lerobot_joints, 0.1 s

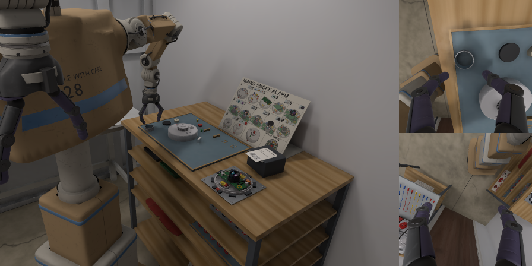R joints 150 41 -115 121 -84 46 73, 291 -287 464, 0 0 -100, 0 100 0, 126, tips 0 -74 146, 0 74 147. L joints 19 93 -146 91 36 3 -30, -123 608 71, -1 0 -100, 48 88 -1, 65, tips 0 42 146, 0 -40 146. Torso joints 678. Base. Camera 666 -553 707, -36 82 -45, 90 43 5
{"right_j1.pos": 150.3, "right_j2.pos": 40.7, "right_j3.pos": -114.8, "right_j4.pos": 120.6, "right_j5.pos": -83.8, "right_j6.pos": 46.4, "right_j7.pos": 72.6, "right_grip.pos": 100, "right_thumb_x.pos": 0.0, "right_thumb_y.pos": -74.4, "right_thumb_z.pos": 146.1, "right_index_x.pos": 0.0, "right_index_y.pos": 73.7, "right_index_z.pos": 146.7, "left_j1.pos": 19.2, "left_j2.pos": 93.3, "left_j3.pos": -145.7, "left_j4.pos": 90.8, "left_j5.pos": 35.9, "left_j6.pos": 2.5, "left_j7.pos": -30.0, "left_grip.pos": 52, "left_thumb_x.pos": 0.0, "left_thumb_y.pos": 41.5, "left_thumb_z.pos": 146.2, "left_index_x.pos": 0.0, "left_index_y.pos": -40.5, "left_index_z.pos": 146.3, "t1.pos": 678.2, "forward.pos": 0.0, "left.pos": 0.0, "turn_left.pos": 0.0}

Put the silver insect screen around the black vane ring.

{"right_j1.pos": 150.4, "right_j2.pos": 40.7, "right_j3.pos": -114.8, "right_j4.pos": 120.6, "right_j5.pos": -83.9, "right_j6.pos": 46.4, "right_j7.pos": 72.4, "right_grip.pos": 100, "right_thumb_x.pos": 0.0, "right_thumb_y.pos": -74.4, "right_thumb_z.pos": 146.1, "right_index_x.pos": 0.0, "right_index_y.pos": 73.6, "right_index_z.pos": 146.8, "left_j1.pos": 8.6, "left_j2.pos": 83.8, "left_j3.pos": -147.9, "left_j4.pos": 81.5, "left_j5.pos": 49.0, "left_j6.pos": -0.5, "left_j7.pos": -21.0, "left_grip.pos": 52, "left_thumb_x.pos": 0.0, "left_thumb_y.pos": 41.6, "left_thumb_z.pos": 146.2, "left_index_x.pos": 0.0, "left_index_y.pos": -41.5, "left_index_z.pos": 146.3, "t1.pos": 678.0, "forward.pos": 0.0, "left.pos": 0.0, "turn_left.pos": 0.0}
